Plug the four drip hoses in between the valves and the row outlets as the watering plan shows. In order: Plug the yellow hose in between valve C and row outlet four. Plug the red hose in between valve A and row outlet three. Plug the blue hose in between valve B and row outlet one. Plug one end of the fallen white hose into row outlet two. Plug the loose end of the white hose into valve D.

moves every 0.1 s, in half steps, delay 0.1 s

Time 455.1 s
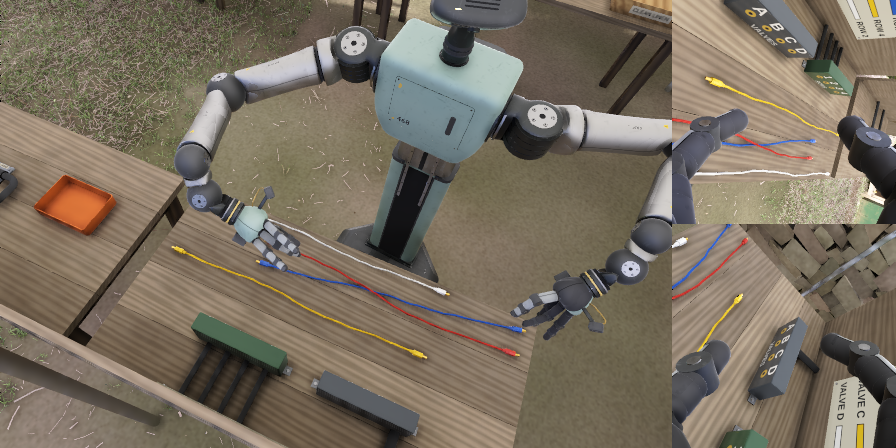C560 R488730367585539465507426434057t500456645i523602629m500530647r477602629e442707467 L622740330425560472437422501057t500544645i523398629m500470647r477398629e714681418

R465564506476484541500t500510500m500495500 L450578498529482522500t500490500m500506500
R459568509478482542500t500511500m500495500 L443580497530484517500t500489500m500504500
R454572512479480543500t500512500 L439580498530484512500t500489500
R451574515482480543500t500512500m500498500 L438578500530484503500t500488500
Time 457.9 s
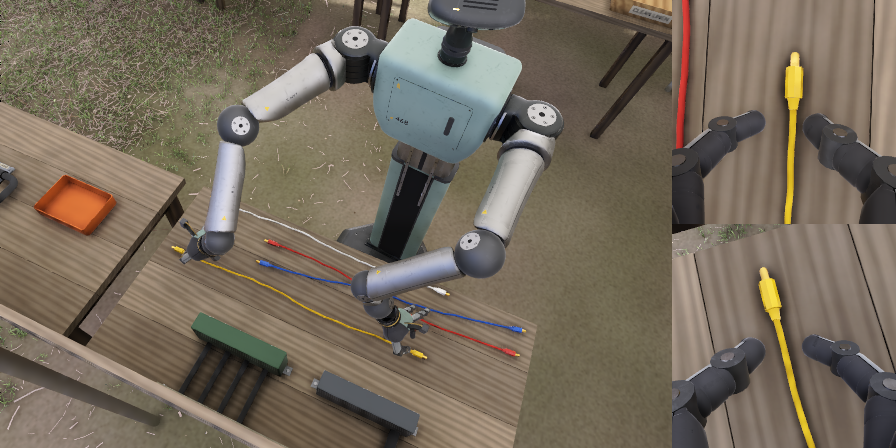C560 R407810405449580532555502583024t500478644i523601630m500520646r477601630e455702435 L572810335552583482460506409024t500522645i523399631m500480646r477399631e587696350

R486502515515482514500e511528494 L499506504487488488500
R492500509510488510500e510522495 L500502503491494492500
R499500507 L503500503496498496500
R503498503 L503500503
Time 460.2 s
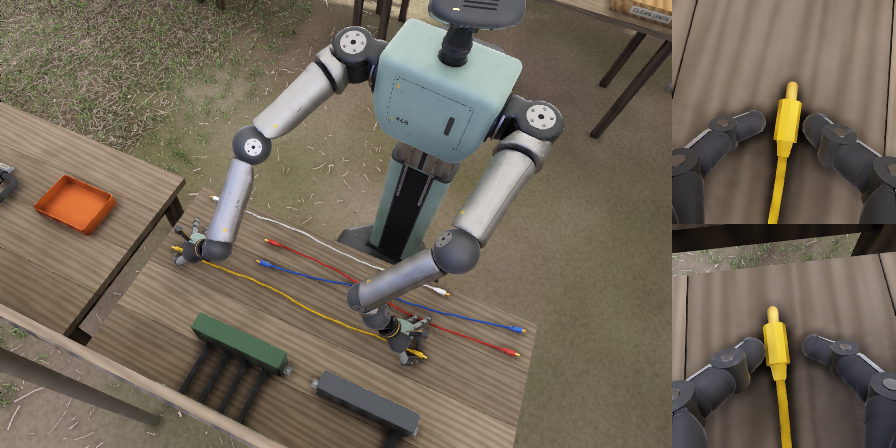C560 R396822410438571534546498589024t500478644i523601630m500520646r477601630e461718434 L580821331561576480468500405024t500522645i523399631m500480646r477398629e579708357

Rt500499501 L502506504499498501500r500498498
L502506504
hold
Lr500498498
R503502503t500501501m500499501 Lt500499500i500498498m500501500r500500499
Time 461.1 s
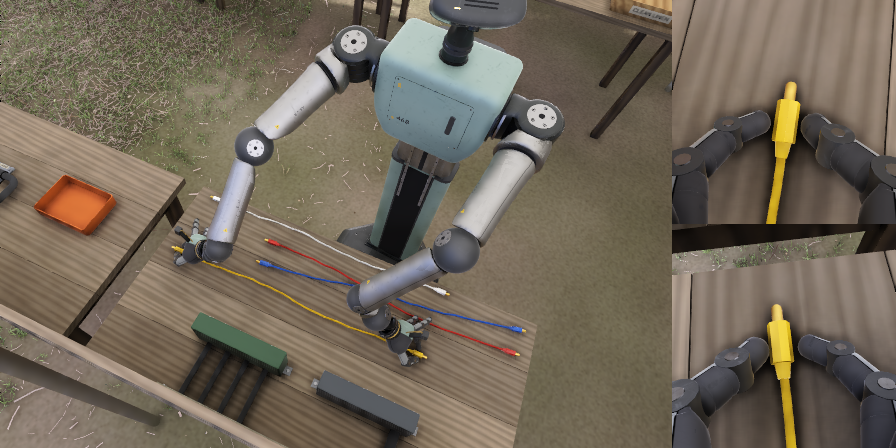C560 R396822409437570533546499589018t500481645i523601630m500517646r477602630e462720434 L580821330561577481469501405019t500520645i523400631m500484647r477397629e579709358

Rt500504500m500496500 Lt500496500m500505500
Rt500505500m500495500 Lt500495500m500505500
Rm500495500 Lm500505500
Rt500501499m500499499 Lt500494500m500501500
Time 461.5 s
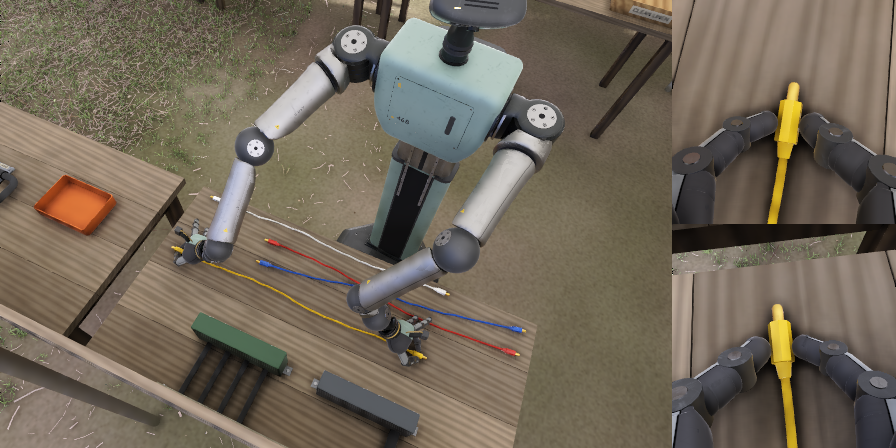C560 R396822409437570533546499589013t500482645i523601630m500513647r477602630e462720434 L580821330561577480469501405013t500520645i523400631m500489647r477397629e579709358

Rt500512495i500499500m500483492r500499500 Lt500488496i500499499m500516493r500502502
R505508507t500523489i500497503m500469481r500496503 L503510506t500477489i500502502m500532481r500504504
R505498507503496497500t500530483i500494505m500462473r500493505 L502504507500504500500t500469483i500505504m500542470r500508507
R507484507503490497500t500530484i500494505m500464475r500492506 L502494507500512500500i500507505r500509508
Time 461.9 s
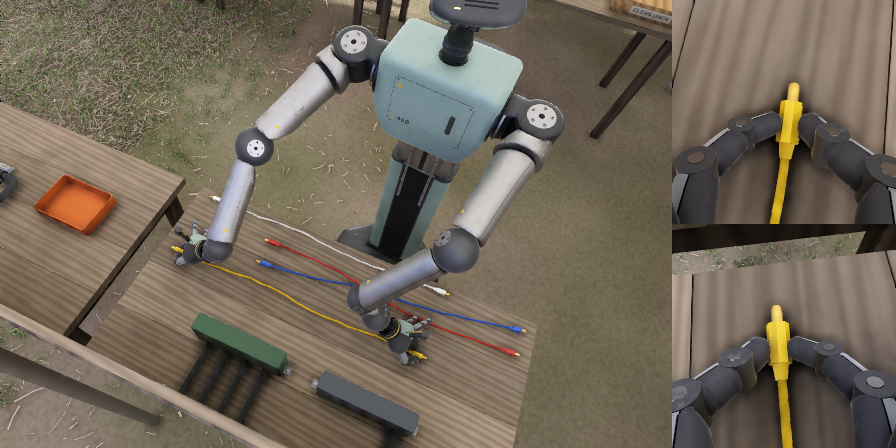C560 R396822409437570533546499589009t500483644i523598633m500509645r477599632e462720434 L580821330561577480468501405008t500517645i523401633m500491646r477397629e579709358

R507464504501480499500i500494505r500493505 L503478506500520500500i500507505m500540471
R514448499501472499500t500528485i500495504m500463475r500497502 L502464504499528499500i500507505r500508507
R528438493503468500500t500523489i500495503m500469482r500499500e455444543 L496456504500534500500t500476488i500507504m500534478r500508506
R542438484503464500500t500517493i500495503m500477488r500499500e463454542 L492452503501536499500t500482492i500507504m500526485r500508505
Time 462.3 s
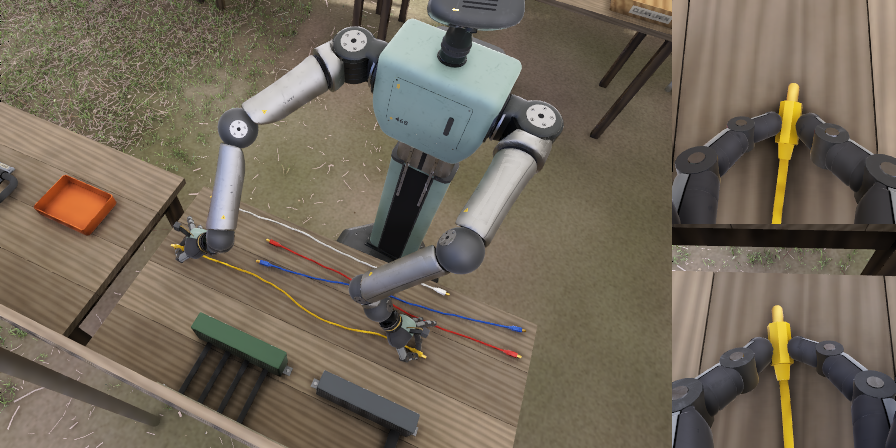C560 R398814409434571524530496595008t500484644i523591638m500510645r477587641e453710441 L579816331558576471453502412007t500517644i523410639m500492646r477406637e580703356

R550448475503464500500t500514494m500481491r500501499e476460529 L484454499501536499500t500486495i500507504m500520490
R554460468503464500500t500517493i500502499m500477488r500504498e486462512 L476458500501538499500i500507503
R558472467504464498500m500478489 L469466498503538497500r500504502
R561478466504464498500t500513495m500483492 L463474499503536497500t500485494r500505502
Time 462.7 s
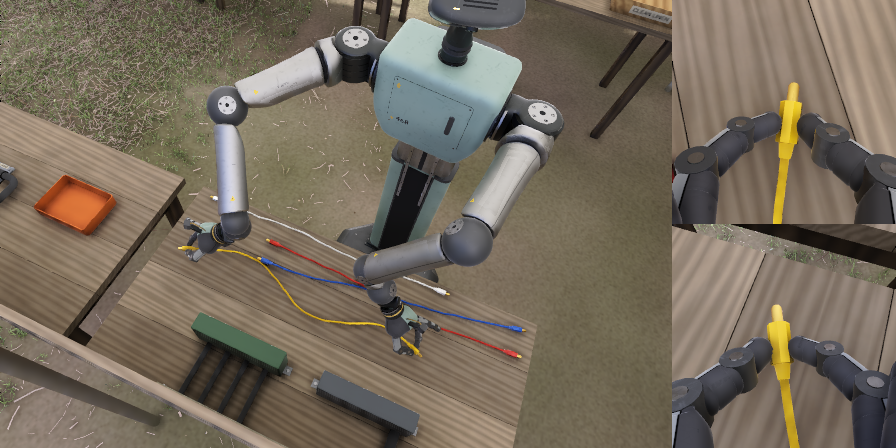C560 R409804402430571506502494600009t500484644i523584643m500510646r477584643e447700448 L574807331548576457430504429009t500518645i523419644m500491646r477414641e579692354

R565486465503462500500e499498507 L457480499503536497500i500503501
R565490465503462500500r500503498e500506508 L456488500503536497500i500502501r500504502
R564494464504464501500t500515494i500501499m500480490e500502497 L456494497501538499500r500504502
R564496461503464500500t500518492m500476487e501502499 L455498496501538499500e494502503
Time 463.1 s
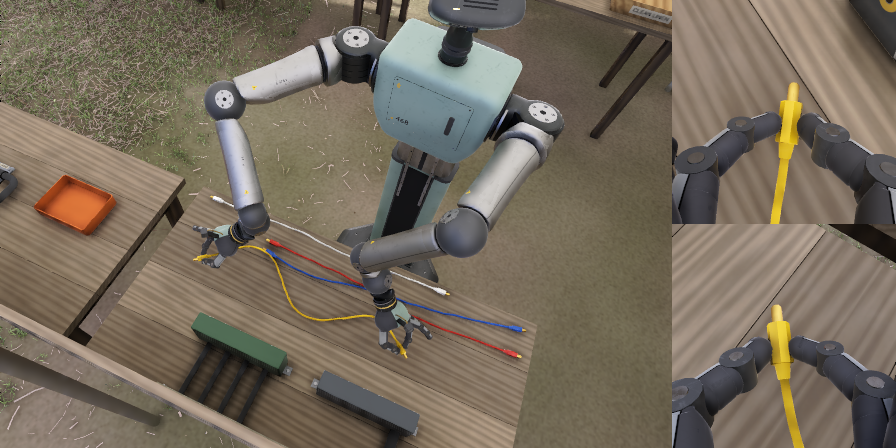C560 R422801394431571488474491596009t500484644i523588641m500510646r477586642e446697450 L564803330537576447413508451008t500518645i523422645m500491646r477419644e575687357

R562500459503464500500t500517493m500478488e497508506 L457500490501536499500t500482493m500524487e503510497
R559502457501464501500t500518492m500476487 L457504488501536496500t500484493m500522488e511518491
R555506453503462503500t500520490m500472484e504498490 L458506483501538496500t500481491m500526485e521524484
R549508447503462503500t500523489m500469481e501506499 L462508479500538497500t500478490m500530482e529526478
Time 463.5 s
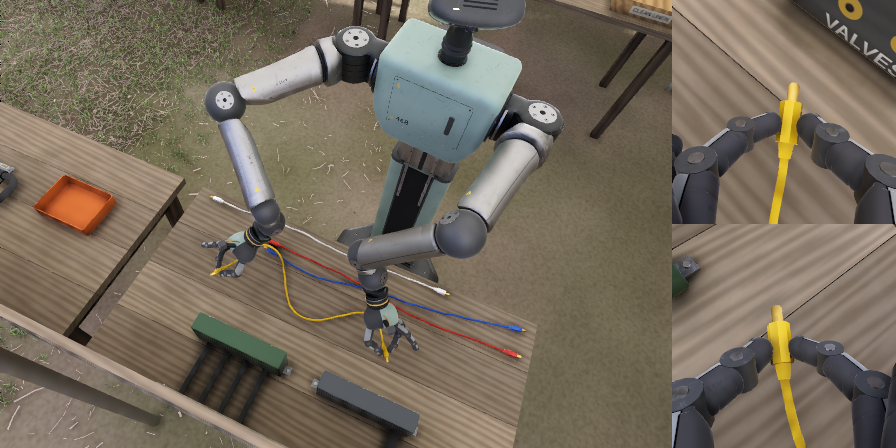C560 R435802384436571470449489585009t500484644i523584643m500510646r477586642e446698450 L553804327523576440403511478008t500517645i523423645m500491646r477422645e576688357

R542514443503462500500t500526486m500465477e499512504 L466512474499538499500t500476488m500534478e539528479
R530520441503464500500t500528485m500462474e500514503 L471514470500538497500t500473486m500537475e543526474
R515522446501464501500e500514506 L476514470500538497500t500471484m500540471e547520473
R504524452501462501500m500470479e499514507 L483512471499536499500e554518474
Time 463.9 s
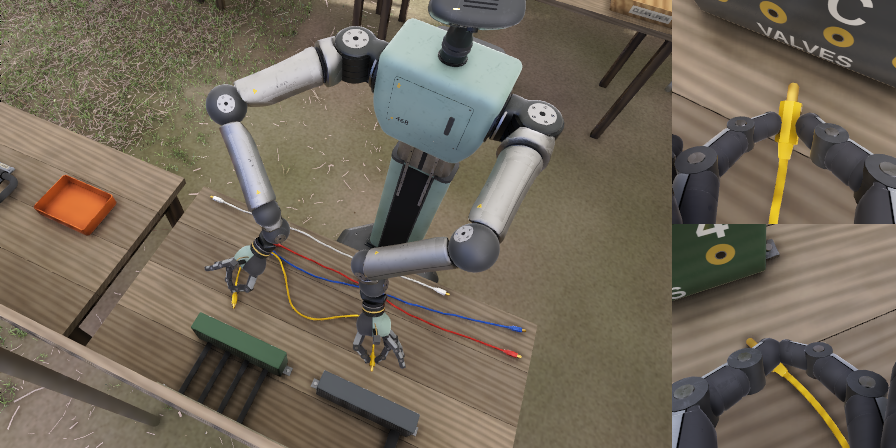C560 R442806370446571455427486567000t500491642i523584643m500502642r477586642e446700449 L545807321506576436401514507007t500517645i523423645m500491646r477422645e583694352

R496520461501466501500t500522488e500506503 L492510476499532499500e550512475
R493512475500476500500t500496503i500518486m500505505r500517487 L497506483499524499500e536508484
Rt500498503m500503504 L500502494500512500500t500472485r500501500
Rt500500502m500501503 Lt500478489i500501501m500533479r500502501
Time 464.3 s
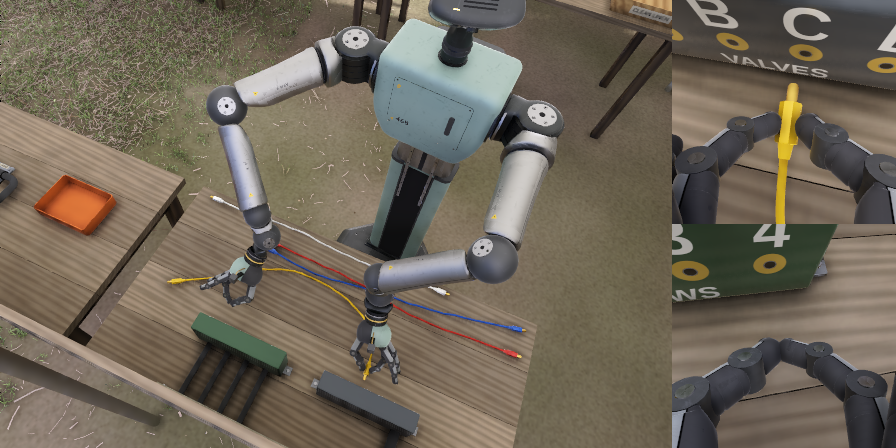C560 R442810362455571445415485550000t500489643i523590639m500504645r477594637e446701450 L543809316494576435405516526007t500516644i523423645m500491646r477422645e593697347

Rt500503501 Lt500483493i500504502m500525486r500504502
R501498501t500504500 L501498501t500487495i500502501m500520490r500503501
R501496501500502500500t500499500i500504497m500505500 Lr500501500
R493490507500510500500t500495500m500509500 Li500498499r500498499
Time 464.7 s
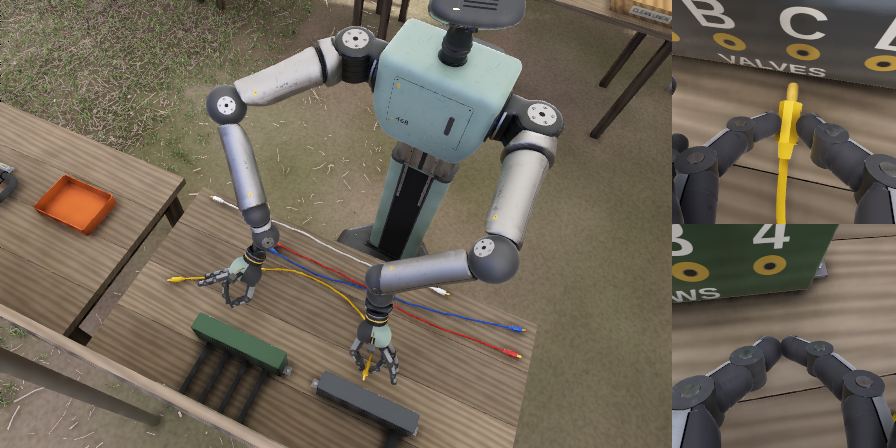C560 R442809363456571445415485550000t500490645i523597634m500505647r477603629e446701450 L542809316494576435405515527008t500517645i523425647m500491646r477426647e593696347

R482484513499518499500t500491500i500504496m500511500
R472480518497526497500t500489500i500503497m500512500
R466478525497532497500t500492500
R457480529496534499500
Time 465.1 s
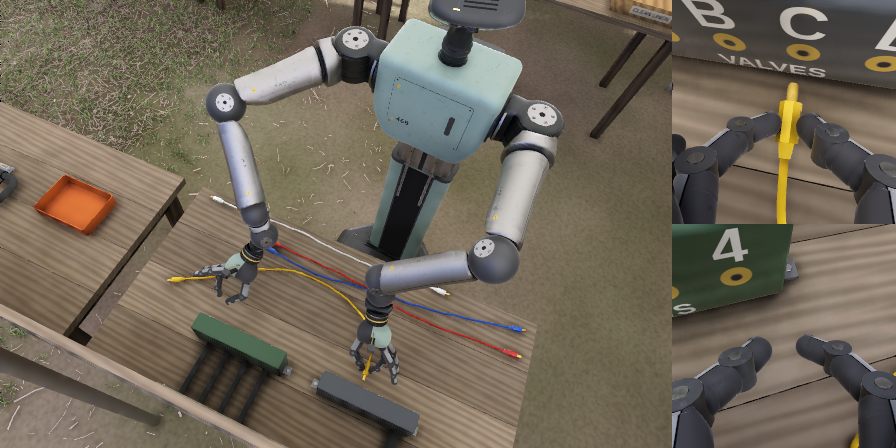C560 R436806366449571452423488563018t500481645i523601630m500517647r477603629e445701452 L542809316494576435405515527008t500517645i523423646m500491646r477424646e593696347

R455484531496534499500
R453488530496534499500
R452494532497532497500
R453502533497532497500
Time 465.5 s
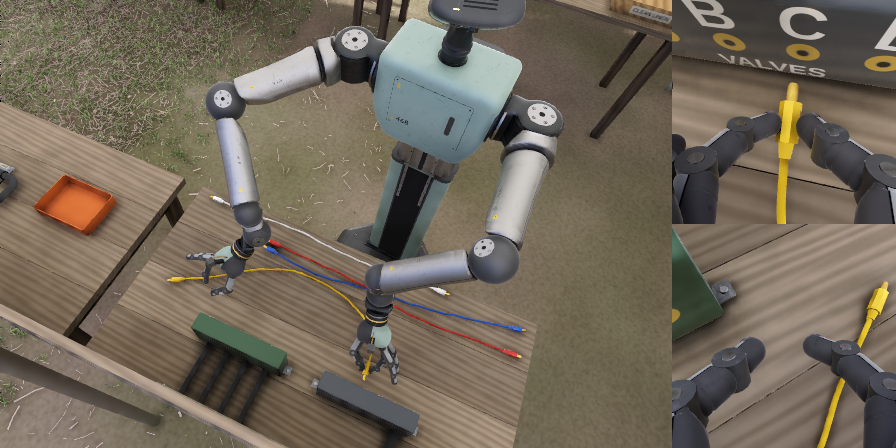C560 R426804373439571464442491581025t500478645i523602629m500521647r477603629e444704456 L542809316494576435405515527008t500517645i523423646m500491646r477424646e593696347

R453508533497534500500
R455514531497534500500
R456516527496534499500
R461518524494534500500
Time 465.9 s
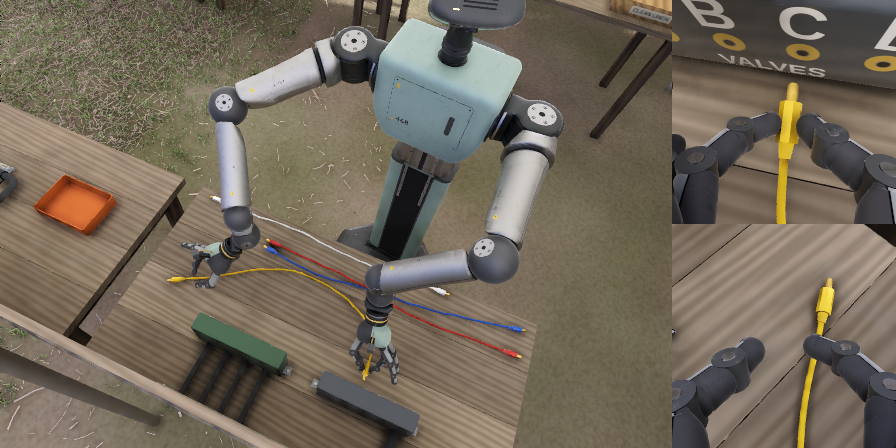C560 R414806380433571479464494593025t500478645i523602629m500521647r477603629e445708456 L542809316494576435405515527008t500517645i523423646m500491646r477424646e593696347

R467520521496532502500
R477516516497528500500
R483512512497524500500
R492508509499518501500
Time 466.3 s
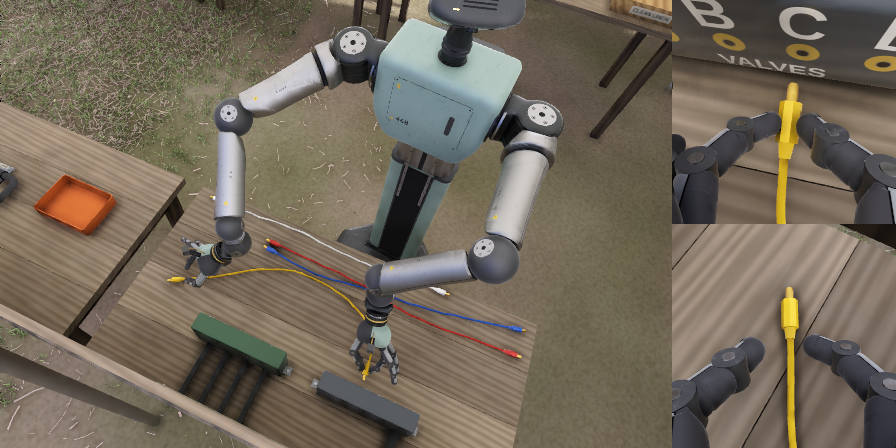C560 R407811385430571493487497599025t500478645i523602629m500521647r477603629e448713453 L542809316494576435405515527008t500517645i523423646m500491646r477424646e593696347

R495502506499512501500
R500498503
hold
hold
hold
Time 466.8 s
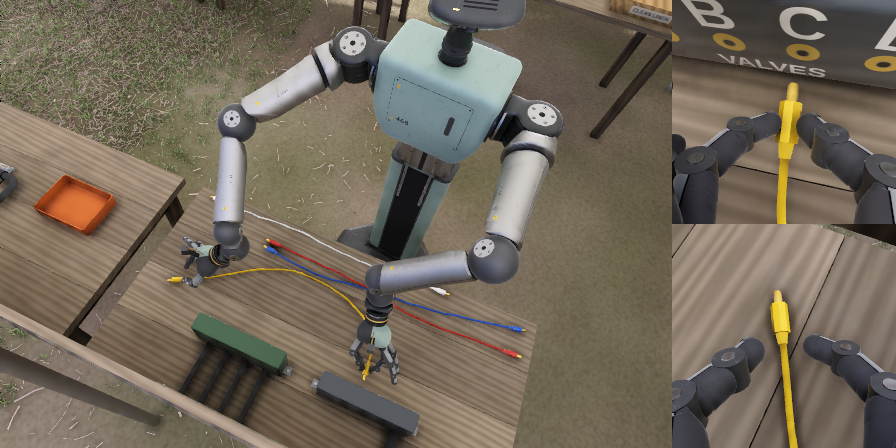C560 R406812386429571497494498600025t500478645i523602629m500521647r477603629e450716450 L542809316494576435405515527008t500517645i523423646m500491646r477424646e593696347

hold
hold
R501496499
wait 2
R487512502
